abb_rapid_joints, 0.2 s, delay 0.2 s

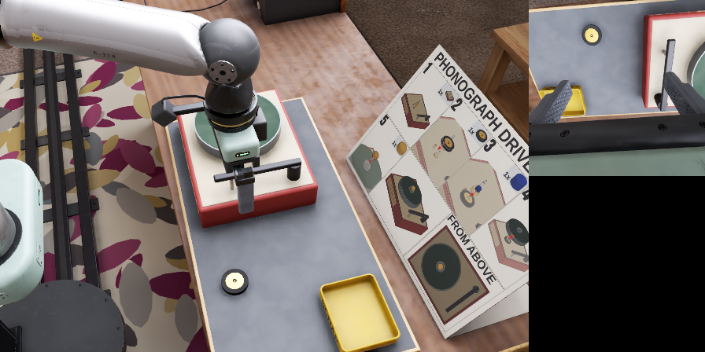R joints 21 19 0 81 0 80 -21, 525 -188 1039, 0 0 -100, 0 100 0, 110. Torso joints 387. Base. Camera 433 -663 1628, 17 61 -78, 96 -28 0
MoveAbsJ [21.0,18.9,-0.2,80.7,0.1,80.5,-21.2], vmax, fine, tool0;
g_MoveTo 110.0;
Set_torso [386.6];
Set_base [0.0,0.0,0.0];

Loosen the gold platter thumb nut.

MoveAbsJ [19.1,18.6,-1.0,81.4,0.3,80.0,-13.0], vmax, fine, tool0;
